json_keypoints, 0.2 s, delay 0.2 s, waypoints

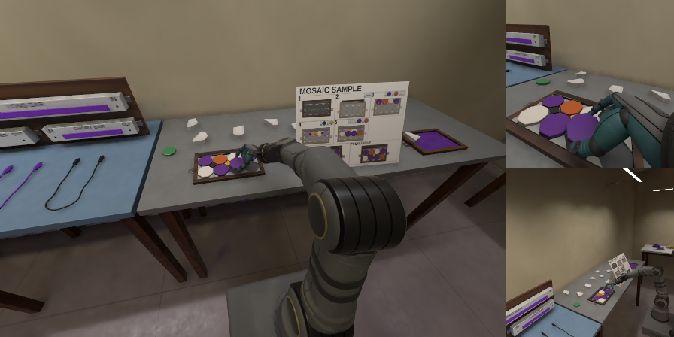R 521 89 895, 8 64 -76, 100 -1 10, 34, tips 13 8 104, 13 70 105, 6 38 53. Base. Head -12 44. Camera 20 142 1345, 70 -15 -69, -21 -98 0
{"arm": {"points": [511.7, 11.3, 986.2, 494.5, 88.7, 892.3, 547.8, 88.4, 897.5], "thumb": [12.8, 7.6, 104.4], "index": [13.0, 70.1, 105.4], "middle": [5.6, 37.5, 52.6]}, "base": [0.0, 0.0, 0.000], "head": [-0.211, 0.766]}

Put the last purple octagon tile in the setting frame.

{"arm": {"points": [515.0, 16.0, 981.4, 505.7, 93.4, 888.2, 544.8, 93.0, 892.2], "thumb": [13.7, 20.9, 103.5], "index": [13.8, 57.8, 104.5], "middle": [5.6, 37.0, 53.0]}, "base": [-0.2, 0.0, 0.000]}
